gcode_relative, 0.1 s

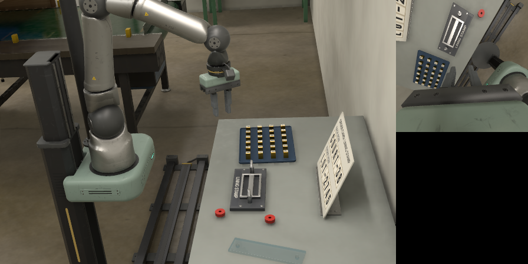R 417 -37 251, -1 0 -100, -86 -52 1, 30. Base. Camera 596 -1552 977, -15 87 -46, 99 12 -9

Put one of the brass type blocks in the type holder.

G91 G1 X13.5 Y18.4 Z-5.0 A0.0 B-0.2 C-3.5 S29.9
